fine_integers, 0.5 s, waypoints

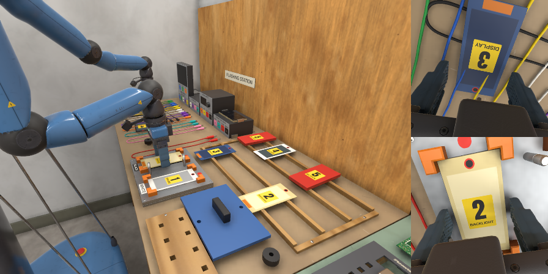R 421 -133 18, 6 -1 -100, -13 -99 0, 76. L 591 480 24, 0 0 -100, 11 -99 0, 78. Base. Camera 196 -800 405, 46 78 -42, 85 -52 -2
42070,-13252,1757,31312,-2110,906,7625,59142,47958,2437,31337,1726,-54,7800,0,0,0

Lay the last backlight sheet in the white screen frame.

42743,-14413,5074,31311,-2111,910,7625,59144,47949,2435,31337,1725,-54,7800,3,-1,1
